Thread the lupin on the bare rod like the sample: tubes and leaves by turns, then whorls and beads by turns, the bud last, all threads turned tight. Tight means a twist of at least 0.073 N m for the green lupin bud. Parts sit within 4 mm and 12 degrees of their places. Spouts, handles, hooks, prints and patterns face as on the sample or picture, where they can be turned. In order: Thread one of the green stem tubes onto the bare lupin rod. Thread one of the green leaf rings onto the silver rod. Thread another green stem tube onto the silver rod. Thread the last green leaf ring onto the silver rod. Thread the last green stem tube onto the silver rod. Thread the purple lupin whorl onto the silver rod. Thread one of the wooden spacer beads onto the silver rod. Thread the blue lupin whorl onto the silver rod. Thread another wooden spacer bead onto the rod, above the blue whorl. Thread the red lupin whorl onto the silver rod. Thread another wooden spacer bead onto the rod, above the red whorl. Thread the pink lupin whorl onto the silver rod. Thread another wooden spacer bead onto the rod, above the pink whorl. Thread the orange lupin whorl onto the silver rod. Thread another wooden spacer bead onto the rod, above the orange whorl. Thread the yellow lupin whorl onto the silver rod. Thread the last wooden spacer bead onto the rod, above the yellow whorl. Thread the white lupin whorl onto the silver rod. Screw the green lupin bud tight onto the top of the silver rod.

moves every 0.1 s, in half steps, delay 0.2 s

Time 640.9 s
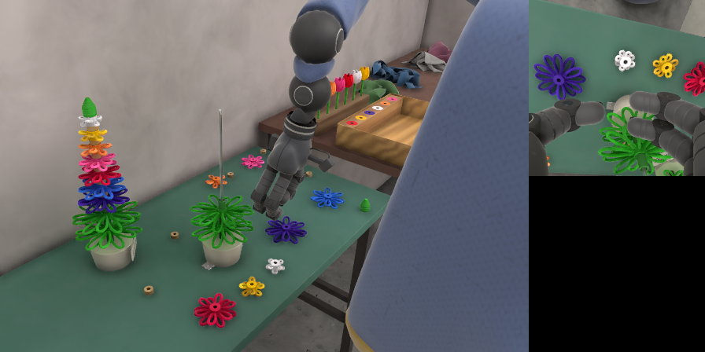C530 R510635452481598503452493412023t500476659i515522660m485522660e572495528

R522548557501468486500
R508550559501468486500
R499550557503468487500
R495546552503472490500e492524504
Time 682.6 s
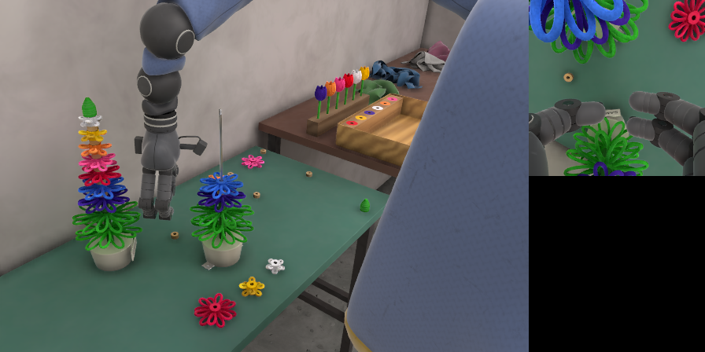C530 R451634447496600498499498400023t500476659i515522660m485522660e533495502

R499568567503484500500e495546516
R499558560e499542517
R500542543502500501500e500530513
R499524524e498524509
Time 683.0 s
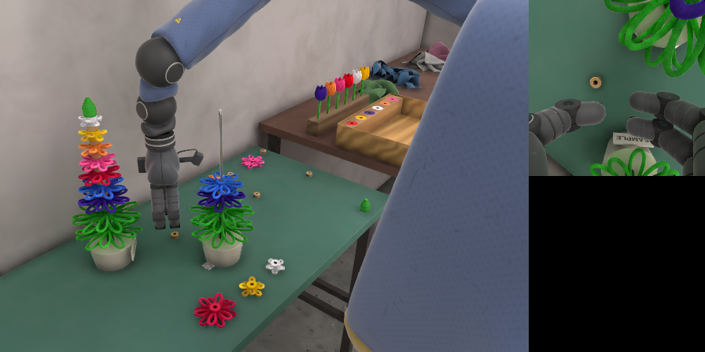C530 R449651463500600499519499402023t500476659i515522660m485522660e530503504

R500508510
hold
hold
R500512497
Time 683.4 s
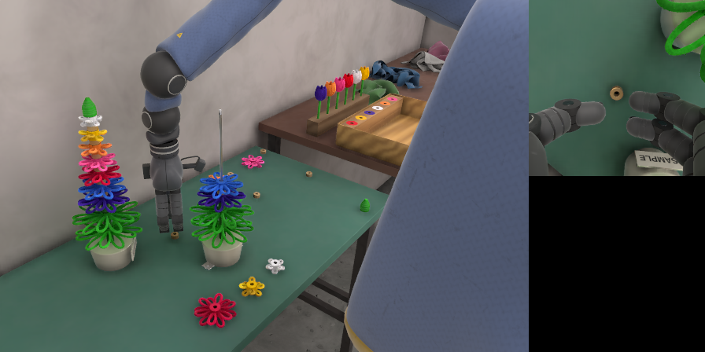C530 R449658470500600499519499402023t500476659i515522660m485522660e530508506

R497526498
R496534499
R496534499
R500528497
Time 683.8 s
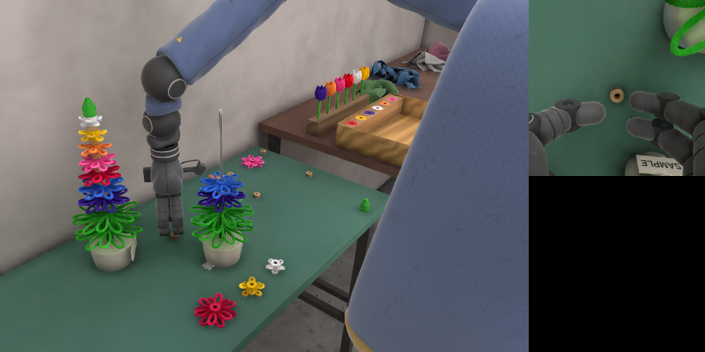C530 R449661470500600500519500402023t500476659i515522660m485522660e529510506

R500518497
R500506497
hold
R501498498
